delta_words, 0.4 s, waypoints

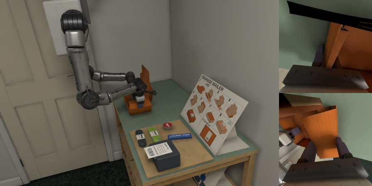R -69 629 1241, -10 89 45, 20 46 -86, 60. L -125 704 1487, 0 100 4, 22 4 -97, 19. Base. Camera 727, -4 41 91, 99 10 0

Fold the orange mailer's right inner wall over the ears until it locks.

R left 3 down 3 away 12 tipnear 2 tipright 1 close 1 L left 2 down 9 away 1 tipaway 0 B500500500
